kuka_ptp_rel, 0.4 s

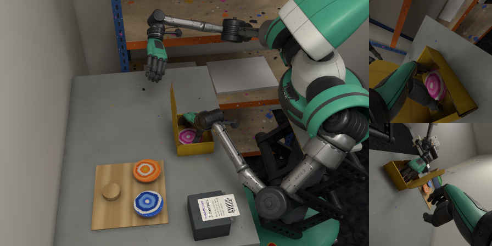R joints 57 52 -29 81 114 -87 -96, 551 -251 174, 36 35 -87, -30 92 24, 32, tips 15 23 124, 21 70 125, 4 70 125, -12 71 122, -27 73 109. L joints 47 24 -60 111 45 -65 -27, 430 -77 18, 33 0 -94, -2 100 -1, 96, tips 15 12 123, 21 -102 125, 4 -106 125, -13 -107 121, -27 -103 103. Torso joints 222. Base. Camera 567 885 1068, -8 -70 -71, -99 11 0

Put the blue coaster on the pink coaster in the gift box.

R: GRIP(32.2)
L: PTP_REL {A1 5.18, A2 -0.43, A3 3.89, A4 5.06, A5 4.73, A6 -8.25, A7 3.36}
L: SET_ring({ring_x -0.1, ring_y 1.1, ring_z 0.0})
